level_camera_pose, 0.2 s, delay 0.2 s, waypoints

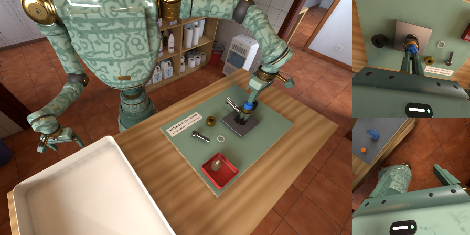R -509 718 386, 0 100 0, -99 0 -17, 110. L 342 486 500, 0 100 0, -79 0 -61, 8. Base. Camera 1505, 2 78 63, 100 -3 0
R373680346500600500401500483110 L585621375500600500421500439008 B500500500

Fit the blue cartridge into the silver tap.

R373679347 L586621375500600500420500440000
